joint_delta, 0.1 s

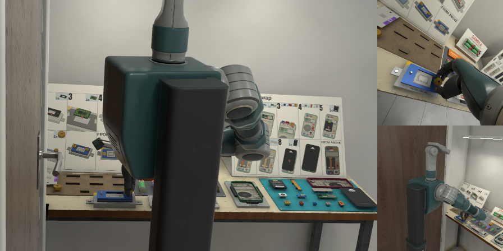R joints 46 36 -79 111 14 -91 95, 490 -79 43, 2 0 -100, 92 -39 2, 16, tips 15 31 124, 24 62 126, 6 62 124, -10 43 56, -22 42 51. Torso joints 777. Base. Camera -1098 444 768, 88 -39 -29, -38 -92 9

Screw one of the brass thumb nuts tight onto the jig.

R479417545437493335632485t503519494i498487496m500493497r500500500l500500500 B500500500
